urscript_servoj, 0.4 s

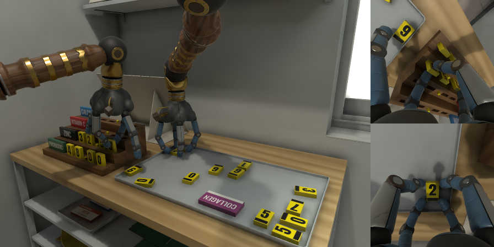R joints 7 59 -89 38 69 -66 6, 796 -68 22, 0 0 -100, 88 48 0, 51, tips 0 -35 179, 36 0 179, 0 36 179, -36 0 179. L joints 24 25 -60 90 12 -105 20, 638 100 90, 5 16 -99, -96 27 -1, 13, tips 0 17 179, 115 0 177, -1 -15 178, -115 0 177. Torso joints 541. Base. Camera -33 -386 377, 91 32 -28, 32 -95 -2
servoj([0.1290, 1.0269, -1.5615, 0.6646, 1.2022, -1.1559, 0.1114]) # right
rq_move(188) # right
set_thumb([0.000, -0.035, 0.179]) # right
set_index([0.036, 0.000, 0.179]) # right
set_middle([0.000, 0.036, 0.179]) # right
set_ring([-0.036, 0.000, 0.179]) # right
servoj([0.4263, 0.4333, -1.0443, 1.5707, 0.2100, -1.8337, 0.3465]) # left
rq_move(239) # left
set_thumb([0.000, 0.017, 0.179]) # left
set_index([0.115, 0.000, 0.177]) # left
set_middle([-0.001, -0.015, 0.178]) # left
set_ring([-0.115, 0.000, 0.177]) # left
set_torso([0.541])
set_base([0.000, 0.000, 0.0000])

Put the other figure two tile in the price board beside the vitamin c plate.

servoj([0.1252, 1.0245, -1.5609, 0.6570, 1.2015, -1.1510, 0.1086]) # right
rq_move(220) # right
set_thumb([0.000, -0.027, 0.177]) # right
set_index([0.025, 0.000, 0.175]) # right
set_middle([0.000, 0.025, 0.175]) # right
set_ring([-0.026, 0.000, 0.175]) # right
servoj([0.4217, 0.4369, -1.0423, 1.5621, 0.2134, -1.8290, 0.3480]) # left
rq_move(221) # left
set_middle([0.003, -0.028, 0.183]) # left
set_base([0.000, 0.000, 0.0001])
